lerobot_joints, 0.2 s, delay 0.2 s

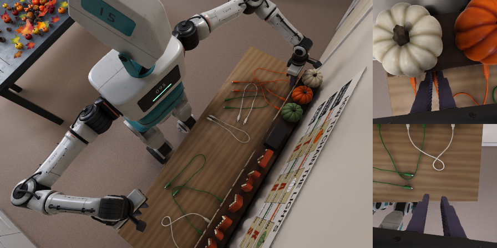R joints 119 81 -105 120 99 -97 39, 367 -371 232, 6 0 -100, 0 -100 0, 26. L joints 99 77 -124 75 99 -54 4, 464 589 41, 21 3 -98, 15 -99 0, 12. Torso joints 383. Base. Camera 526 -169 1123, -28 18 -94, 72 69 -9
{"right_j1.pos": 118.9, "right_j2.pos": 81.0, "right_j3.pos": -104.7, "right_j4.pos": 120.3, "right_j5.pos": 98.6, "right_j6.pos": -96.8, "right_j7.pos": 39.4, "right_grip.pos": 20, "left_j1.pos": 99.2, "left_j2.pos": 77.0, "left_j3.pos": -124.0, "left_j4.pos": 74.6, "left_j5.pos": 98.6, "left_j6.pos": -54.4, "left_j7.pos": 3.9, "left_grip.pos": 9, "t1.pos": 382.8, "forward.pos": 0.0, "left.pos": 0.0, "turn_left.pos": 0.0}

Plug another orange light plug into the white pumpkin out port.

{"right_j1.pos": 118.8, "right_j2.pos": 80.6, "right_j3.pos": -104.8, "right_j4.pos": 120.0, "right_j5.pos": 98.6, "right_j6.pos": -96.7, "right_j7.pos": 39.5, "right_grip.pos": 20, "left_j1.pos": 98.8, "left_j2.pos": 79.5, "left_j3.pos": -123.8, "left_j4.pos": 78.0, "left_j5.pos": 95.0, "left_j6.pos": -48.2, "left_j7.pos": 6.1, "left_grip.pos": 0, "t1.pos": 382.8, "forward.pos": 0.2, "left.pos": 0.1, "turn_left.pos": 0.0}
